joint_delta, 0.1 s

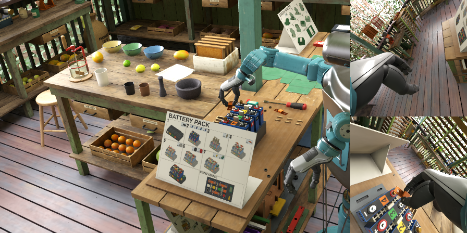R joints 102 53 -71 117 63 -103 76, 509 -261 1108, 0 -1 -100, 93 -36 1, 16, tips 15 31 124, 21 61 125, 4 62 125. L joints 6 106 29 105 99 -76 24, 449 431 1195, 0 0 -100, -100 -1 0, 43, tips 15 -18 125, 21 -76 126, 5 -76 126. Torso joints 288. Base. Camera 826 1328 2036, -4 -86 -51, -99 12 -12

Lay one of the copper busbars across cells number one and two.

R492502500508500505506485t502517494i499488496m500494498 L501499500500500499500499t500500500i500500500 B500500500
